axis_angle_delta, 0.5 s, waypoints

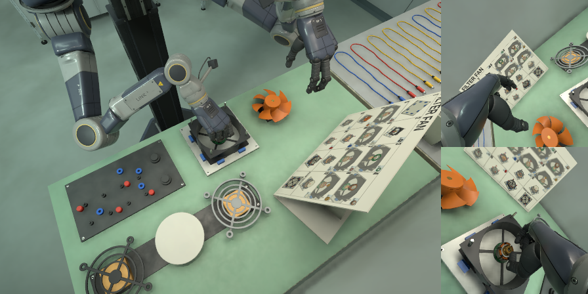R 447 37 51, 0 0 -100, 94 35 0, 10, tips 17 29 107, 17 65 108, 6 43 74, -10 40 66, -21 40 59. L 514 246 246, 0 0 -100, -100 3 0, 83, tips 15 3 124, 24 -93 125, 6 -97 125, -10 -40 66, -21 -39 60. Base. Camera 785 -153 680, -40 24 -88, 51 86 0

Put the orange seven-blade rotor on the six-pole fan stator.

right position: -0.2 -1.8 8.6; rotation: -0.23 -0.11 0.97 0.2; gripper: 1.1; thumb: 0.0 0.0 0.0; index: 0.0 0.0 0.0; middle: 0.0 0.0 0.0; ring: 0.0 0.0 0.0; little: 0.0 0.0 0.0
left position: -5.3 1.4 -0.6; rotation: 0.01 -0.02 -1.00 9.0; gripper: 6.2; thumb: 0.0 -1.5 0.0; index: 0.0 0.8 0.0; middle: 0.0 1.1 0.0; ring: 0.0 0.0 0.0; little: 0.0 0.0 -0.1
base: 0.0 0.0 0.0
